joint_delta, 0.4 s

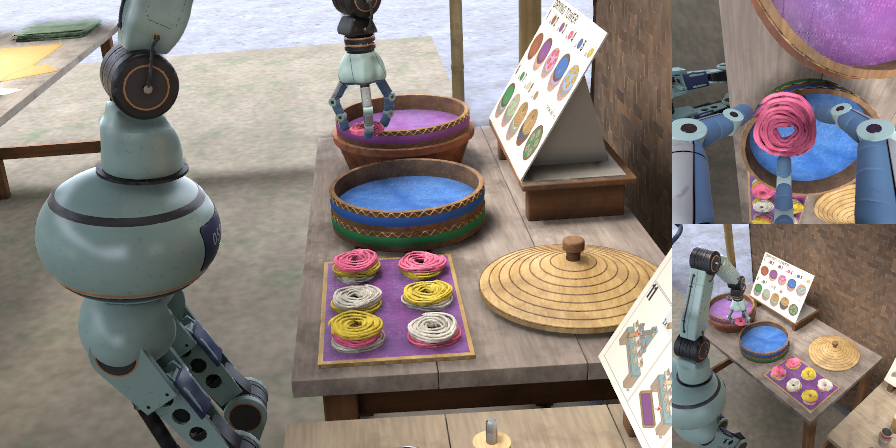R joints -25 16 118 -6 39 53, 369 172 170, 0 -1 -100, 92 -40 1, 73, tips 0 -45 146, 38 22 146, -38 22 146. Torso joints 287. Base. Camera 387 -1579 690, -5 92 -38, 100 2 -8

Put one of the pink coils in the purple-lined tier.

R396568388497549603485t500512498i485492497m516491497
